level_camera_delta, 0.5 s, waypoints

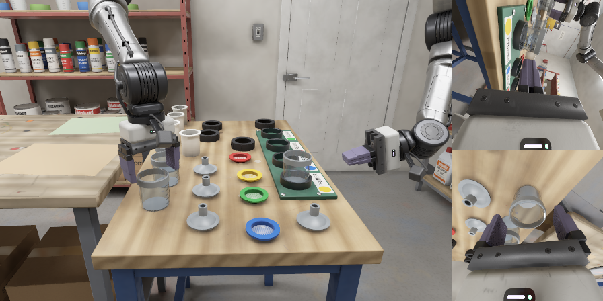R -154 262 556, 0 100 0, -76 0 -65, 86. L 289 278 640, -97 25 -3, -25 -97 -1, 0. Base. Camera 1210, 0 37 93, 100 0 0

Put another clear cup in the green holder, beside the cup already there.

R499528500500501500477 L500500500500500500501 B500500500
